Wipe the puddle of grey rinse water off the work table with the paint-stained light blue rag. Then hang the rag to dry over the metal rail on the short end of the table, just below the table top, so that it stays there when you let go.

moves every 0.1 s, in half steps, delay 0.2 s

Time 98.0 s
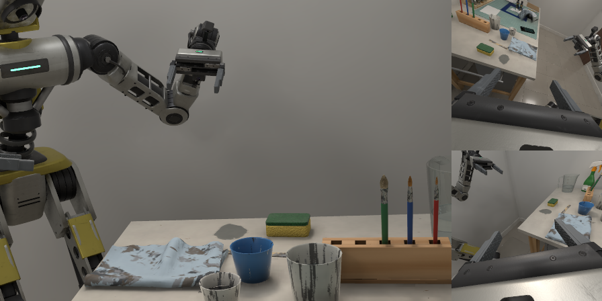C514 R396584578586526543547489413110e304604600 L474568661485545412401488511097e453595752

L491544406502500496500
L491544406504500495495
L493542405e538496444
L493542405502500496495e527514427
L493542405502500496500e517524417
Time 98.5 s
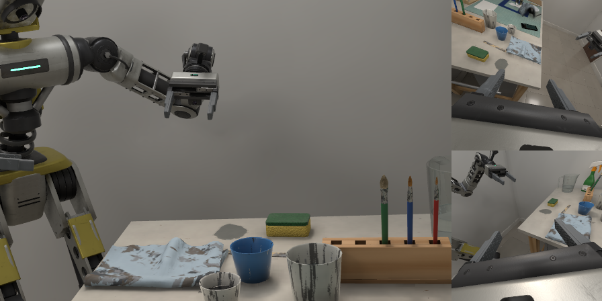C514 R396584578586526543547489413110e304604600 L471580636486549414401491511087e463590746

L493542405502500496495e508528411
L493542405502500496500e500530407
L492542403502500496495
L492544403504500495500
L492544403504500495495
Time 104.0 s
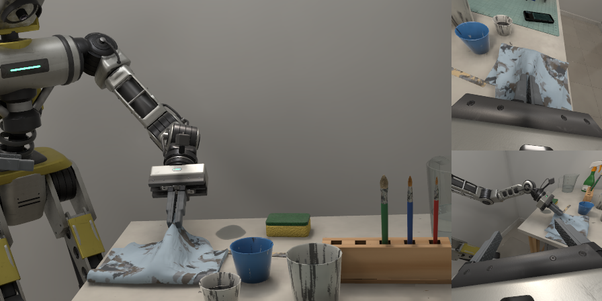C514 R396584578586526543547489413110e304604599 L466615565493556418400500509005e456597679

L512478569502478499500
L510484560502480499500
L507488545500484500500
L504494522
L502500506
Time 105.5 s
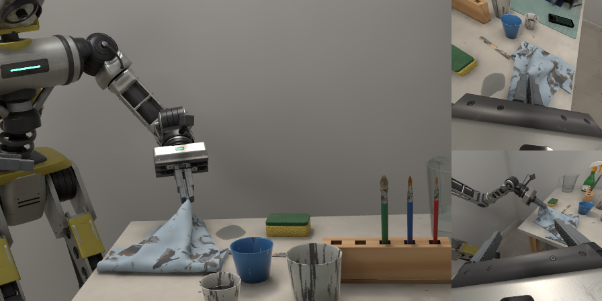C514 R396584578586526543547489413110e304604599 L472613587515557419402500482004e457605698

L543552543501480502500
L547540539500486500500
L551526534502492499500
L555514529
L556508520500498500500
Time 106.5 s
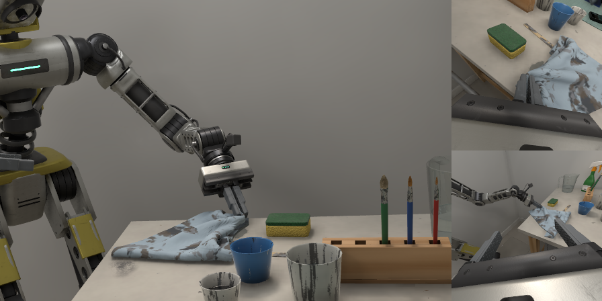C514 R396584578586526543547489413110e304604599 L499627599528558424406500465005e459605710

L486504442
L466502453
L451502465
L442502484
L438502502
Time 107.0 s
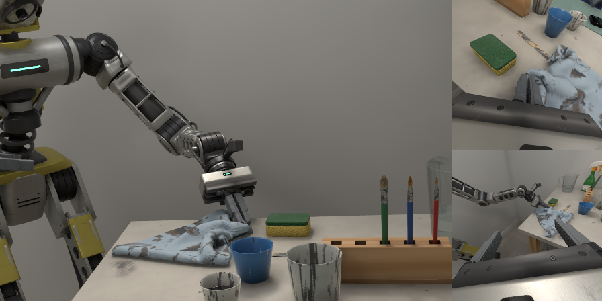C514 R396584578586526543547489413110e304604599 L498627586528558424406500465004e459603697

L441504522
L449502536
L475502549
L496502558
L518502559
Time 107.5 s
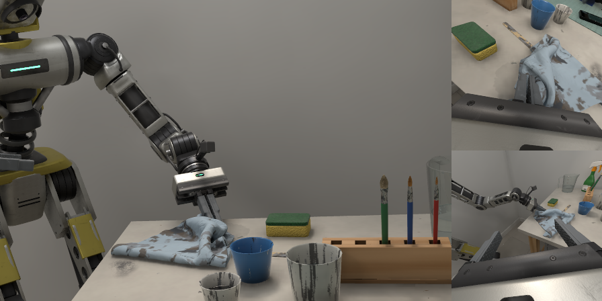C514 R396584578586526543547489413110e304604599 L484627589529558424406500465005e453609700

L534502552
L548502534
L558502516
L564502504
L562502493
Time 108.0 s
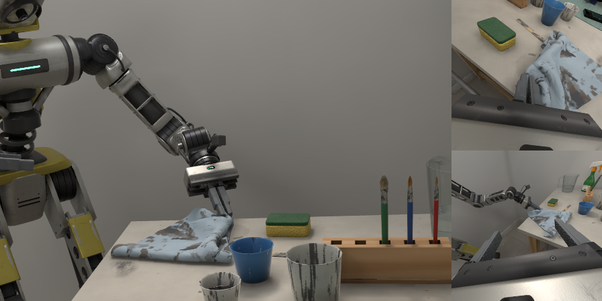C514 R396584578586526543547489413110e304604599 L491627602528558423406500465005e456607713

L548502474
L532502456
L509502446
L487502447
L465502467
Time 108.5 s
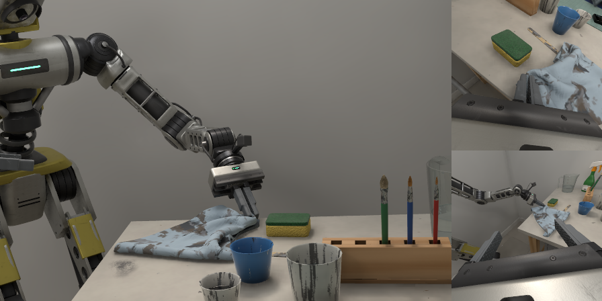C514 R396584578586526543547489413110e304604599 L504627597528558424406500465005e462602706

L447502490
L438500512
L441496525
L453486538501498502500
L469472549500496500500
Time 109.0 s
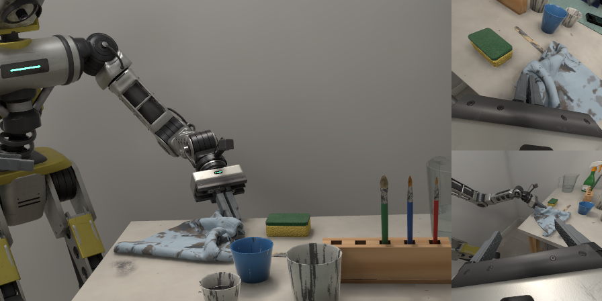C514 R396584578586526543547489413110e304604599 L493627591528558424406500465004e457605701

L484460552499496498500
L494452552497496500500
L501446547498494501500
L503440543500492500500
L507426540499488498500
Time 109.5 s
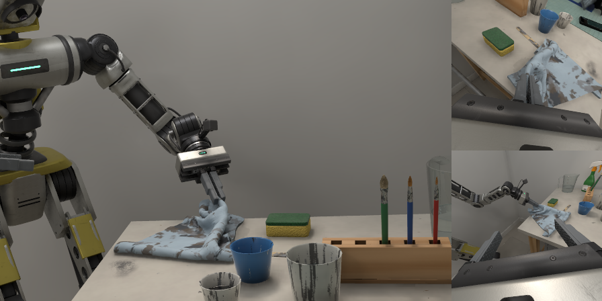C514 R396584578586526543547489413110e304604599 L487617605531557424407500462004e456607713

L511414537496486498500
L510408533496486498500
L509408531499486498500
L511406532499484498500
L514408532496484498500
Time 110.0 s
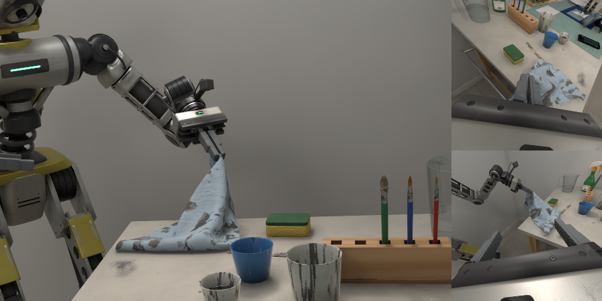C514 R396584578586526543547489413110e304604599 L488598614539555426412500453004e461603717

L514414532496486498500
L514420532496488498500
L515428529499488498500
L517432529499490498500
L517436529499490498500e530458500
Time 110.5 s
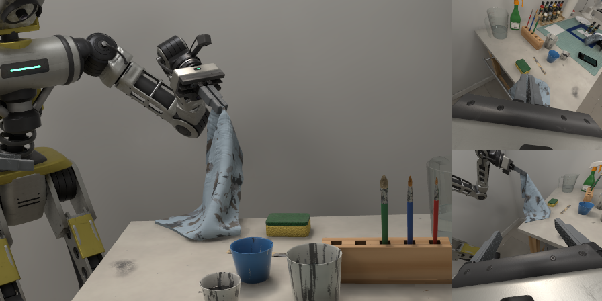C514 R396584578586526543547489413110e304604599 L492572624550552431419500441004e468596712

L517438532499490498500e537442519
L518440534499490498500e535440523
L520442533499492498500e529444525
L519448528497494500500e524448525
L514456525497494500500e516462518
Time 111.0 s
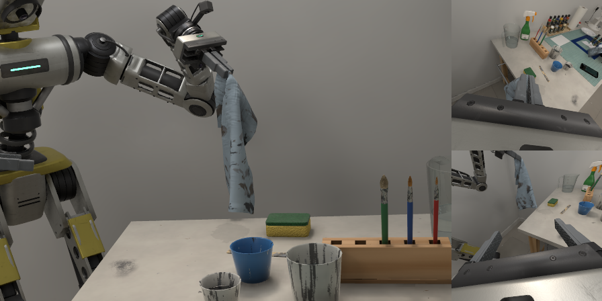C514 R396584578586526543547489413110e304604600 L497555632557551435425500434004e477583713

L508474514e506482505
L504492505e502496499
hold
hold
hold
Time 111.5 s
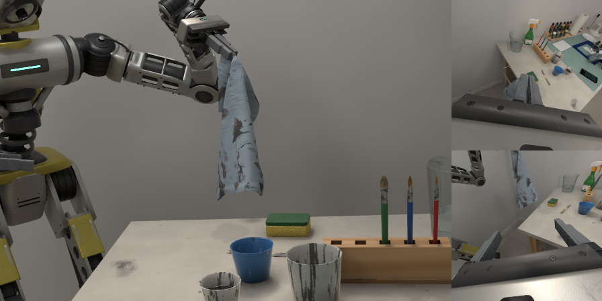C514 R396584578586526543547489413110e304604600 L499547637559550436427500432004e480574717

hold
hold
hold
hold
hold
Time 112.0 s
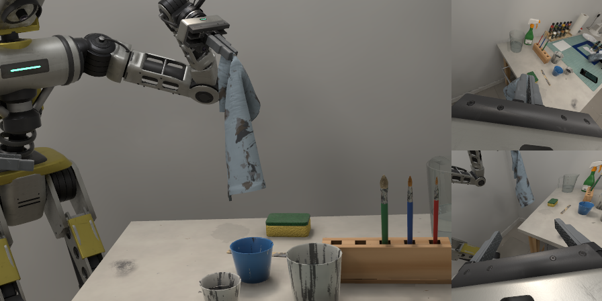C514 R396584578586526543547489413110e304604599 L499547637559550436427500432004e480575717

hold
hold
hold
hold
hold
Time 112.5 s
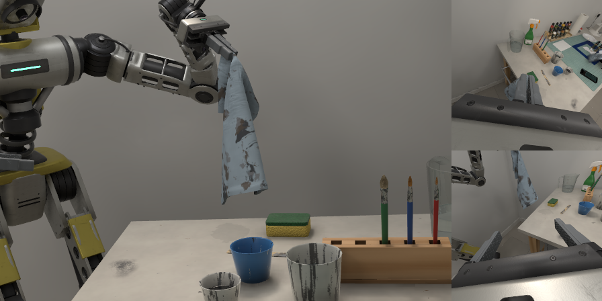C514 R396584578586526543547489413110e304604599 L499547637559550436427500432004e480575717

hold
hold
hold
hold
hold
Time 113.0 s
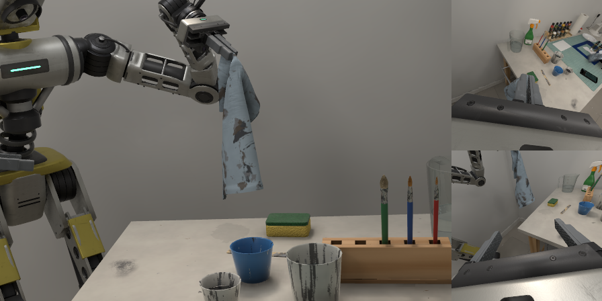C514 R396584578586526543547489413110e304604599 L499547637559550436427500432004e480575717

hold
hold
hold
hold
hold
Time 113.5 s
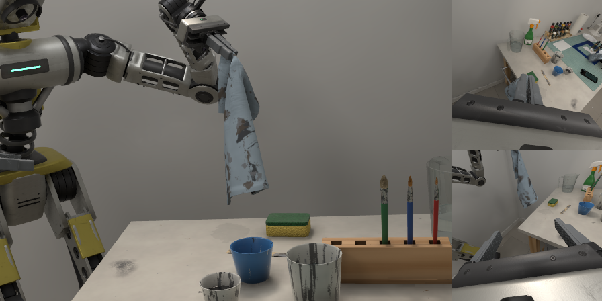C514 R396584578586526543547489413110e304604599 L499547637559550436427500432004e480575717

hold
hold
hold
hold
hold
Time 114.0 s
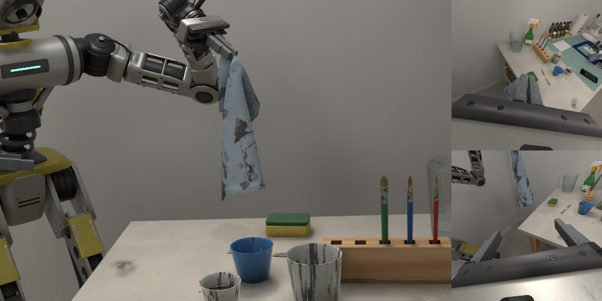C514 R396584578586526543547489413110e304604599 L499547637559550436427500432004e480575717

hold
hold
hold
hold
hold
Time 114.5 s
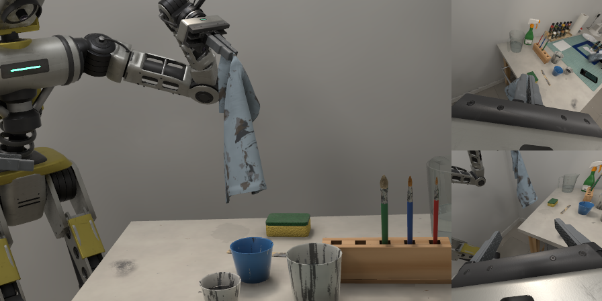C514 R396584578586526543547489413110e304604599 L499547637559550436427500432004e480575717

hold
hold
hold
hold
hold
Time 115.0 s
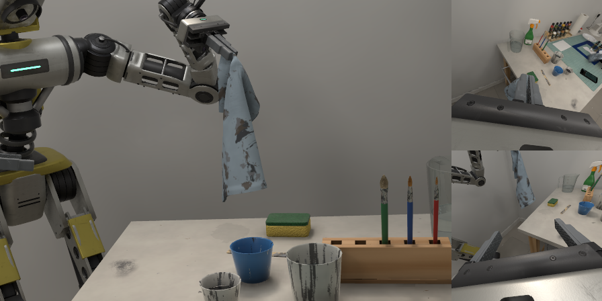C514 R396584578586526543547489413110e304604599 L499547637559550436427500432004e480575717

hold
hold
hold
hold
hold
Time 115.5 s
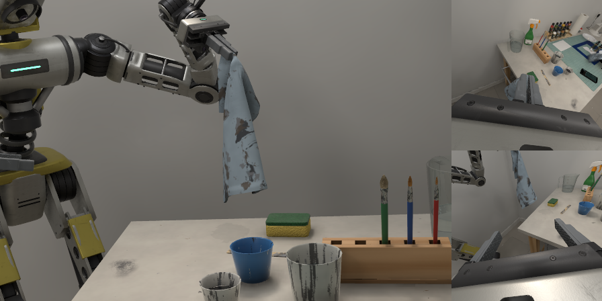C514 R396584578586526543547489413110e304604599 L499547637559550436427500432004e480575717

hold
hold
hold
hold
hold
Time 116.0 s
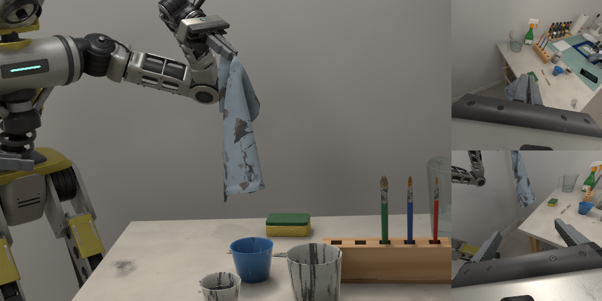C514 R396584578586526543547489413110e304604599 L499547637559550436427500432004e480575717

hold
hold
hold
hold
hold
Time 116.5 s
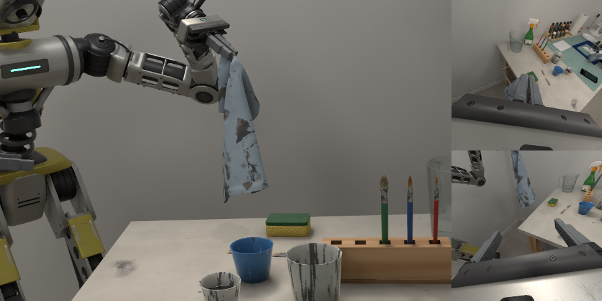C514 R396584578586526543547489413110e304604599 L499547637559550436427500432004e480575717

hold
hold
hold
hold
hold
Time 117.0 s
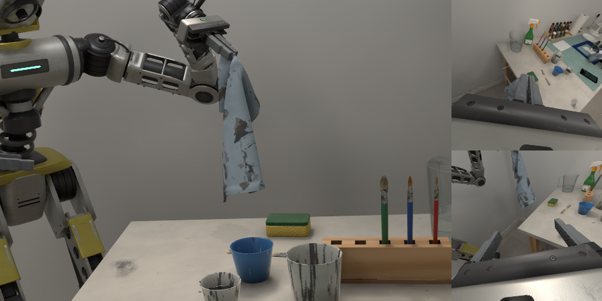C514 R396584578586526543547489413110e304604599 L499547637559550436427500432004e480575717

hold
hold
hold
hold
hold
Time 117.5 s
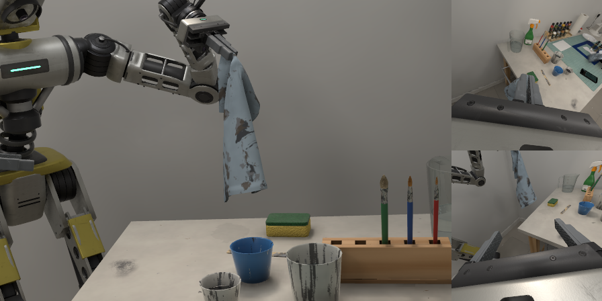C514 R396584578586526543547489413110e304604599 L499547637559550436427500432004e480575717

hold
hold
L503524500
L507550500
L510564500
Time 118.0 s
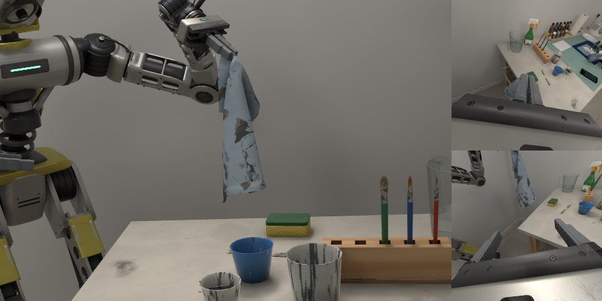C514 R396584578586526543547489413110e304604599 L500548637559550436427500432004e480575717

L509568498502498499500
L511566492
L514560479
L521542461
L527520447499500498500
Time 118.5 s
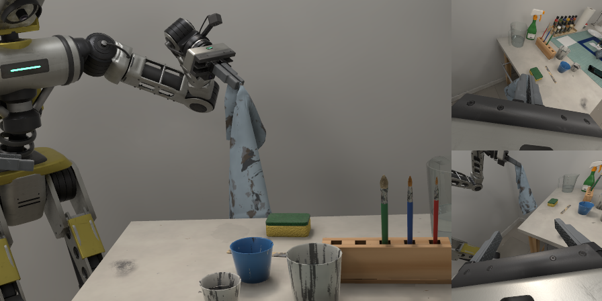C514 R396584578586526543547489413110e304604599 L502565635559550437427500432004e476582725

L530506440
L527502439
L527498439
L527498439
L528500438
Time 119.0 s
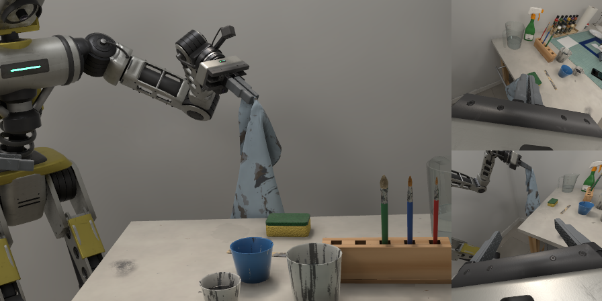C514 R396584578586526543547489413110e304604599 L510570620559550437427501432004e475585715

L528500438
L526502442
L524508449
L517524472501500502500
L508540497
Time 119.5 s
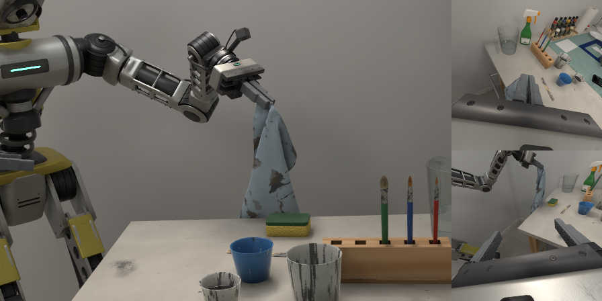C514 R396584578586526543547489413110e304604599 L517570604559550437427501432004e475583699

L504548512501500502500
L504548515501500502500
L504548515502500503500
L502552516502500503500
L502562519504500502500
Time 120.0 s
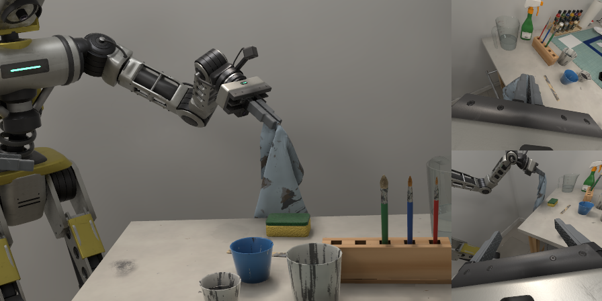C514 R396584578586526543547489413110e304604599 L519581604558552437427500432004e474586700

L503574523505500504500
L504584525504500505500
L505586529504500505500
L505584536505502504500
L507576545505502504500
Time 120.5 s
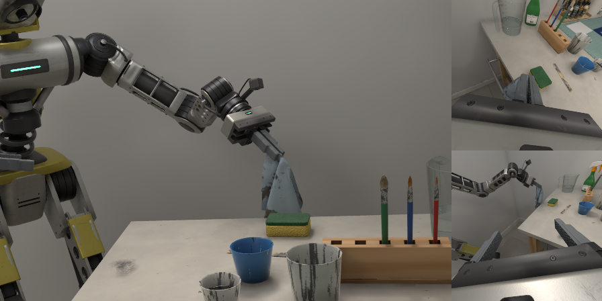C514 R396584578586526543547489413110e304604599 L520601609556556439426500433004e471592708

L509556561
L510536576502498503500
L511526584502498503500
L513526586502498503500
L511538580
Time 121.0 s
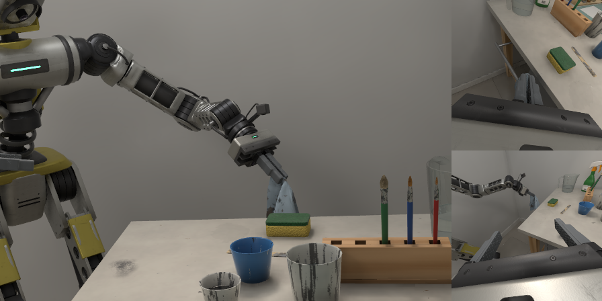C514 R396584578586526543547489413110e304604599 L522617626554560441426500433004e468594724

L511550570503498500500
L510564560504498502500
L509570551
L506562541
L503546530
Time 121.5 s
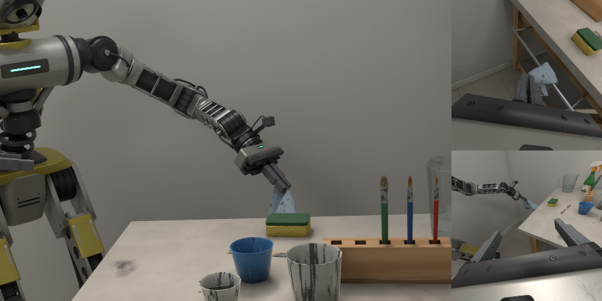C514 R396584578586526543547489413110e304604599 L525630645553562442426500432004e466590741

L502526516501498502500
hold
hold
hold
hold
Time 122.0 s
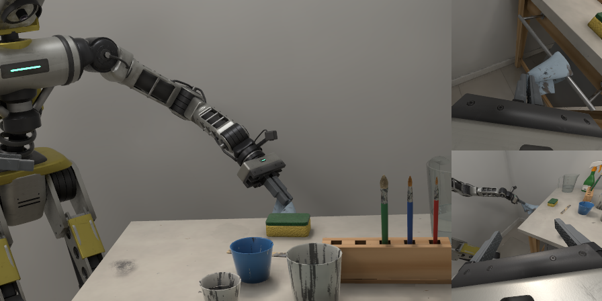C514 R396584578586526543547489413110e304604599 L526638651553563443427500432004e463591744

hold
hold
hold
hold
hold
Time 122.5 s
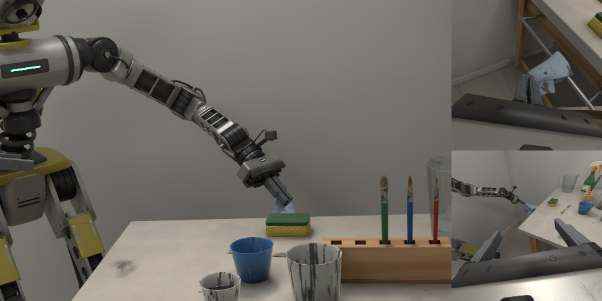C514 R396584578586526543547489413110e304604599 L526638650553563443427500432004e463591744

hold
hold
hold
hold
hold
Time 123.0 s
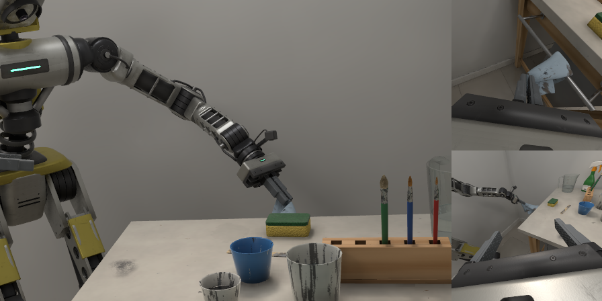C514 R396584578586526543547489413110e304604599 L526638650553563443427500432004e463591744

hold
hold
hold
hold
hold
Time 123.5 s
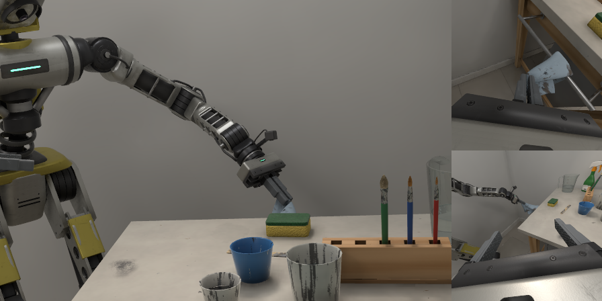C514 R396584578586526543547489413110e304604599 L526638650553563443427500432004e463591744

hold
hold
hold
hold
hold
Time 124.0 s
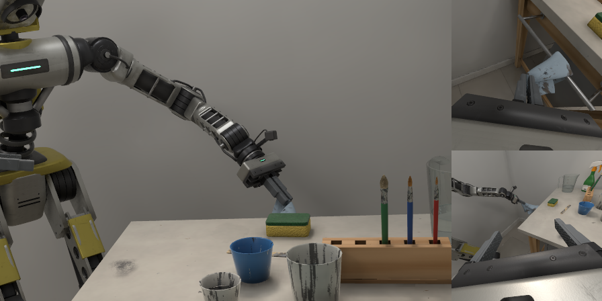C514 R396584578586526543547489413110e304604599 L526638650553563443427500432004e463591744

hold
hold
hold
hold
hold
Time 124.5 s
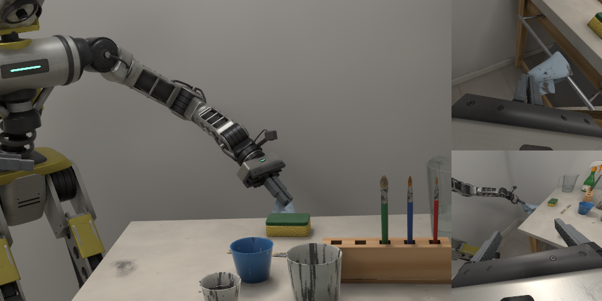C514 R396584578586526543547489413110e304604599 L526638650553563443427500432004e463591744

hold
hold
hold
hold
L500504500
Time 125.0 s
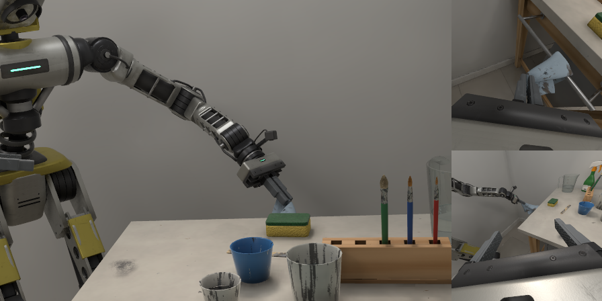C514 R396584578586526543547489413110e304604599 L526638650553563443427500432004e463591744

L500520500
L498540501500502500500
L499556498
L498562494
L498560487
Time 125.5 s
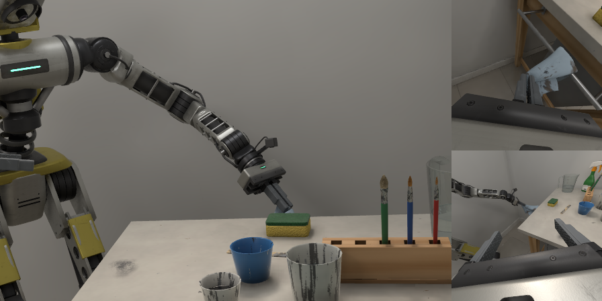C514 R396584578586526543547489413110e304604599 L526644650553563443426500433004e462593743

L497556482501500502500
L497548482
L498538484
L498522491
hold
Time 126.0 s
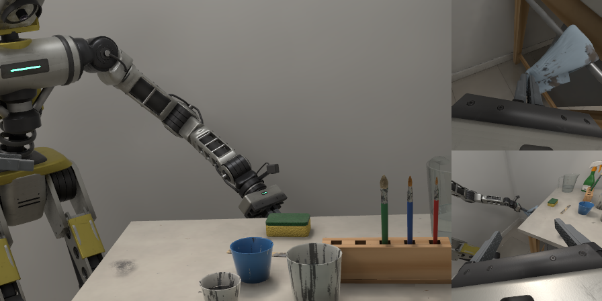C514 R396584578586526543547489413110e304604599 L525659646552563442426500433004e459601736

hold
hold
hold
hold
L500500500502498499540
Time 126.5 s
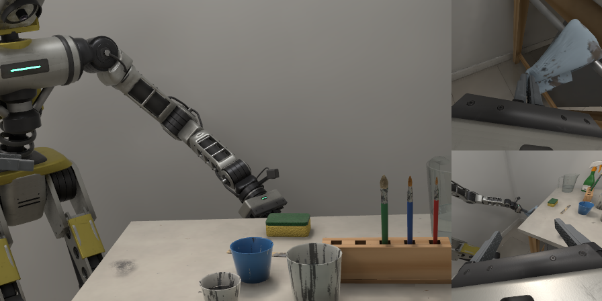C514 R396584578586526543547489413110e304604599 L525661646552563443426500433004e458602734

L500500500502498499540
L500500500501500502540
L500500500501500502516
L500500500500500500500
hold
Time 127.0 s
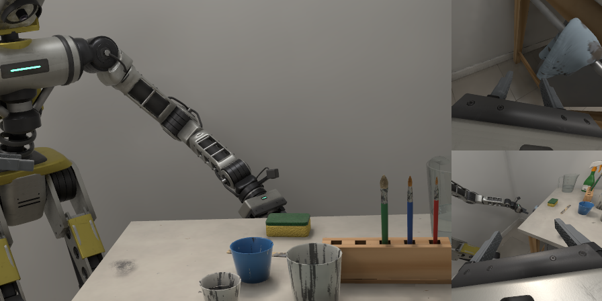C514 R396584578586526543547489413110e304604599 L525661646552564443426500432061e458602733

L496494508500500500507
L488482524
L481468537500498500509
L476458544
L474450545e496464564
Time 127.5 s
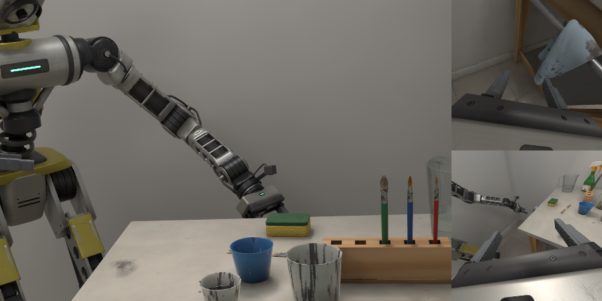C514 R396584578586526543547489413110e304604599 L523658649553564444426501432077e457602737

L477440545499500498500e500452566
L481430545e492456562
L483426543496500498500e484462558
L486430538e486462551
L489444531499500498500e492464539
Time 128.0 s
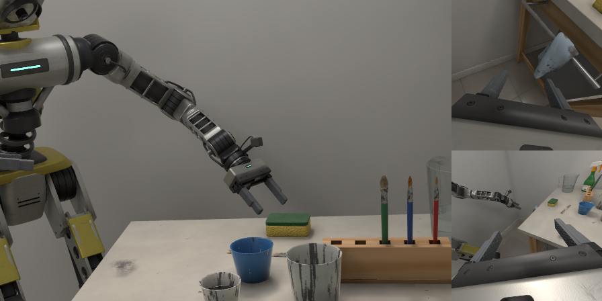C514 R396584578586526543547489413110e304604600 L517642662553563443427500432077e455592753

L493462520499500498500e495472526
Le498486511
L501496502
hold
hold
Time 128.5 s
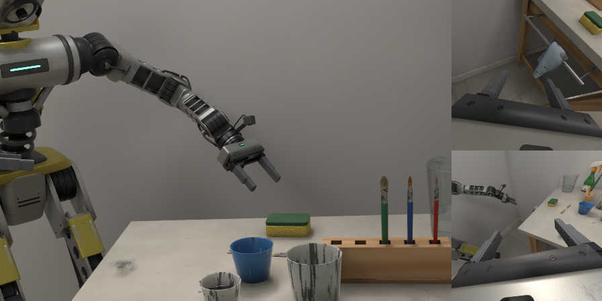C514 R396584578586526543547489413110e304604600 L514632668554561442427500432077e453584763

hold
hold
hold
hold
hold
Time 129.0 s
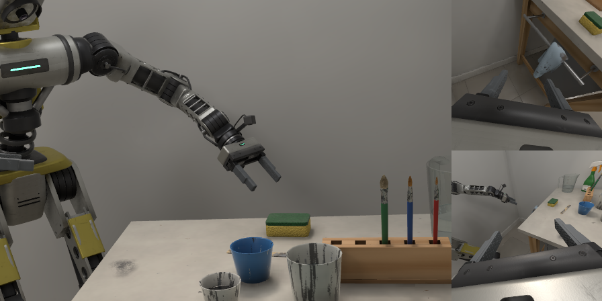C514 R396584578586526543547489413110e304604600 L514631668554561442427500432077e453584763

hold
hold
hold
hold
hold
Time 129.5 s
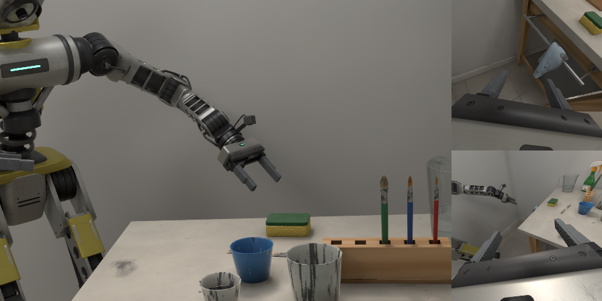C514 R396584578586526543547489413110e304604600 L514631668554561442427500432077e453584763

hold
hold
hold
hold
hold
